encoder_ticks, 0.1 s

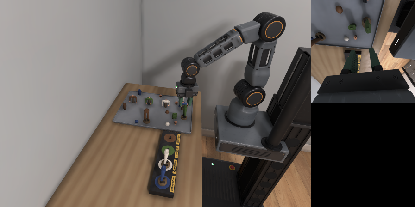R joints -17 -2 128 0 54 89, 364 97 145, 0 1 -100, -95 -31 0, 32. Torso joints 475. Base. Camera 361 884 683, 15 -80 -58, -98 -21 3
1850,2027,3506,2053,2657,3060,32,475,0,0,2048

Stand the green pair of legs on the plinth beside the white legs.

1918,2019,3544,2047,2633,2962,32,475,0,0,2048
